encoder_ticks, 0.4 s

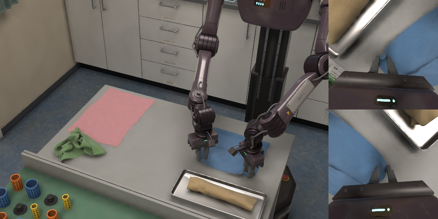R joints 22 2 -18 55 -28 -73 -2, 525 -115 854, 2 1 -100, 71 -71 1, 21. L joints 42 5 -49 37 -55 -49 42, 533 78 853, 2 0 -100, -71 -70 -1, 22. Torso joints 944. Base. Camera 1700 271 2069, -71 -33 -62, -41 91 -1
2300,2066,1847,2673,1728,1222,2026,21,2525,2101,1487,2469,1423,1491,2520,22,944,0,0,2048

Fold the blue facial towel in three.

2297,2067,1837,2673,1735,1226,2029,14,2520,2100,1482,2474,1426,1486,2524,14,943,0,0,2048
